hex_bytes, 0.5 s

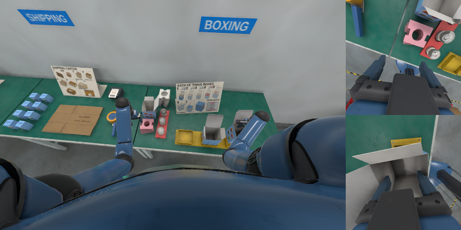R 510 809 325, -2 100 -1, 2 -1 -100, 74. L -281 753 380, 0 100 0, 99 0 12, 94. Base. Camera 990, 0 87 50, 100 0 0

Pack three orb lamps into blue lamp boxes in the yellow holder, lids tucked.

83A8E684D81982791C27A800800800800800800000800800800
